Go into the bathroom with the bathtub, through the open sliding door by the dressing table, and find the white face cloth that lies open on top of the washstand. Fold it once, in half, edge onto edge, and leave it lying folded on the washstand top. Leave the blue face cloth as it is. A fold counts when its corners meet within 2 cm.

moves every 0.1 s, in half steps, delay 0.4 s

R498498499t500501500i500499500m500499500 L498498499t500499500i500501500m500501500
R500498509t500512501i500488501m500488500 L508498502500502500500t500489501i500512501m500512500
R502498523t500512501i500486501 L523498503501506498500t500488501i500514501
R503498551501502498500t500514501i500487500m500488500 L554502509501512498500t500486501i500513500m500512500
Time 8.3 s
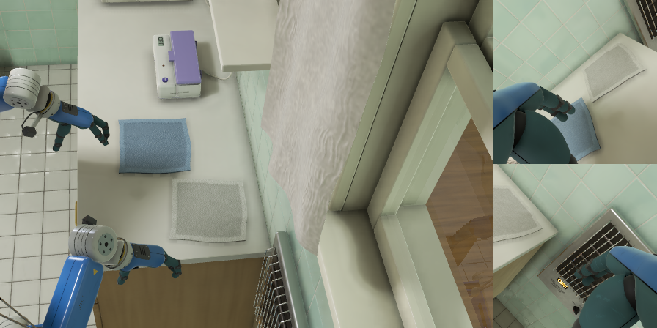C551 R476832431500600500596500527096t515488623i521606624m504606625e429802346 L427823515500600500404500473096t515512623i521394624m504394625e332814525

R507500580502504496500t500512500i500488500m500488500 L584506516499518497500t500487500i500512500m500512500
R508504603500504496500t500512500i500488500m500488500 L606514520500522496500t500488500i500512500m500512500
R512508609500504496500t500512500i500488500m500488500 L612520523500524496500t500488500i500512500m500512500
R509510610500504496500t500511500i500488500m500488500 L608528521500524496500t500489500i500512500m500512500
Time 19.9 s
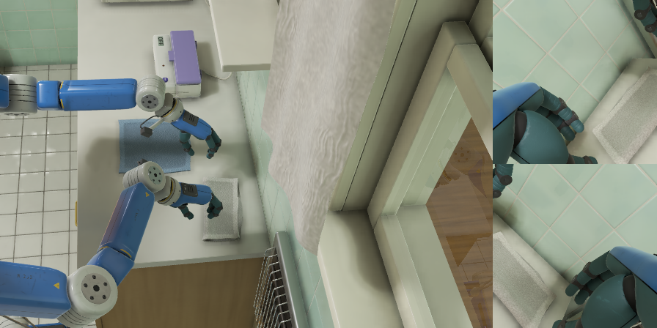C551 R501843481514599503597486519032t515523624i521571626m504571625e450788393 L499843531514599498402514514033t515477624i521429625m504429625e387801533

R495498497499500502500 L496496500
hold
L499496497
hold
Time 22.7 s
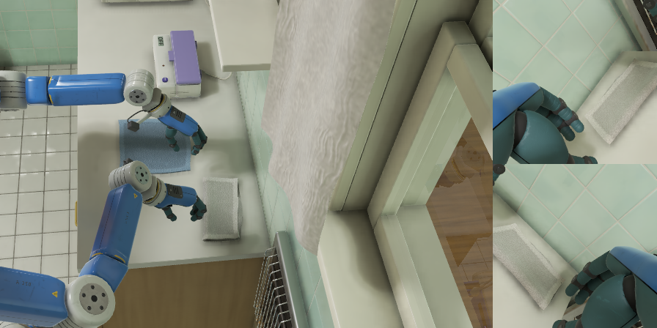C551 R493842479509600502598491519032t515523624i521571626m504571625e449790390 L491843533509600499401509514033t515477624i521429625m504429625e381802536

done
